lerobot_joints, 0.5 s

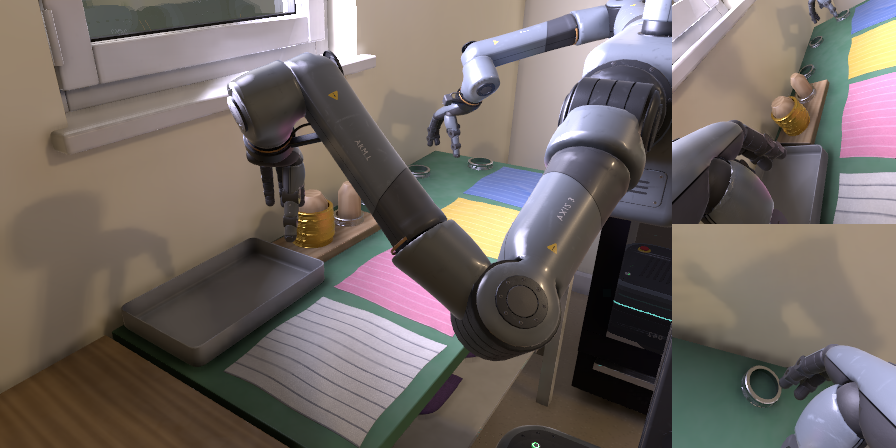R joints 59 95 -69 114 -124 63 -100, 530 -349 892, 2 -1 -100, 85 -53 2, 88, tips 16 -6 124, 28 98 125, 6 99 125, -13 40 66. L joints 1 56 29 119 92 -99 -30, 448 392 1005, 0 -1 -100, -60 80 -1, 96, tips 17 13 122, 29 -106 123, 6 -107 125, -18 -107 121. Torso joints 610. Base. Camera -34 967 1344, 52 -74 -43, -83 -56 -3
{"right_j1.pos": 59.1, "right_j2.pos": 94.5, "right_j3.pos": -68.7, "right_j4.pos": 113.6, "right_j5.pos": -124.1, "right_j6.pos": 62.7, "right_j7.pos": -100.2, "right_grip.pos": 91, "right_thumb_x.pos": 16.4, "right_thumb_y.pos": -5.7, "right_thumb_z.pos": 123.6, "right_index_x.pos": 28.3, "right_index_y.pos": 98.3, "right_index_z.pos": 124.7, "right_middle_x.pos": 5.6, "right_middle_y.pos": 98.7, "right_middle_z.pos": 124.5, "right_ring_x.pos": -13.1, "right_ring_y.pos": 40.1, "right_ring_z.pos": 66.4, "left_j1.pos": 1.4, "left_j2.pos": 56.5, "left_j3.pos": 29.0, "left_j4.pos": 119.4, "left_j5.pos": 92.2, "left_j6.pos": -98.5, "left_j7.pos": -29.5, "left_grip.pos": 100, "left_thumb_x.pos": 17.0, "left_thumb_y.pos": 12.7, "left_thumb_z.pos": 122.0, "left_index_x.pos": 29.1, "left_index_y.pos": -106.0, "left_index_z.pos": 123.5, "left_middle_x.pos": 5.6, "left_middle_y.pos": -106.9, "left_middle_z.pos": 124.6, "left_ring_x.pos": -18.0, "left_ring_y.pos": -107.0, "left_ring_z.pos": 121.0, "t1.pos": 610.2, "forward.pos": 0.0, "left.pos": 0.0, "turn_left.pos": 0.0}

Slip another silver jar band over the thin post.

{"right_j1.pos": 52.4, "right_j2.pos": 104.3, "right_j3.pos": -70.8, "right_j4.pos": 107.0, "right_j5.pos": -120.3, "right_j6.pos": 50.4, "right_j7.pos": -105.1, "right_grip.pos": 91, "right_thumb_x.pos": 16.6, "right_thumb_y.pos": -5.2, "right_thumb_z.pos": 123.7, "right_index_x.pos": 28.4, "right_index_y.pos": 98.1, "right_index_z.pos": 124.7, "right_middle_x.pos": 5.6, "right_middle_y.pos": 98.5, "right_middle_z.pos": 124.6, "right_ring_x.pos": -13.2, "right_ring_y.pos": 40.1, "right_ring_z.pos": 66.5, "left_j1.pos": 1.4, "left_j2.pos": 56.5, "left_j3.pos": 29.0, "left_j4.pos": 119.5, "left_j5.pos": 92.2, "left_j6.pos": -98.5, "left_j7.pos": -29.5, "left_grip.pos": 100, "left_thumb_x.pos": 17.0, "left_thumb_y.pos": 12.7, "left_thumb_z.pos": 122.0, "left_index_x.pos": 29.1, "left_index_y.pos": -106.0, "left_index_z.pos": 123.5, "left_middle_x.pos": 5.6, "left_middle_y.pos": -106.9, "left_middle_z.pos": 124.6, "left_ring_x.pos": -18.0, "left_ring_y.pos": -107.0, "left_ring_z.pos": 121.0, "t1.pos": 610.2, "forward.pos": 0.0, "left.pos": 0.0, "turn_left.pos": 0.0}
